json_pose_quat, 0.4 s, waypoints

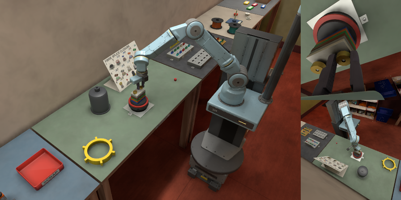R 405 -461 150, -1 -1 -100, -97 26 0, 24. Camera 1303 264 1040, -61 -45 -66, -60 80 0
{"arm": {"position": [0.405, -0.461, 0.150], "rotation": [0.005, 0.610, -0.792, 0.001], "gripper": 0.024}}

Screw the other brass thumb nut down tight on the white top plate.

{"arm": {"position": [0.407, -0.455, 0.149], "rotation": [0.005, 0.433, -0.901, 0.000], "gripper": 0.000}}
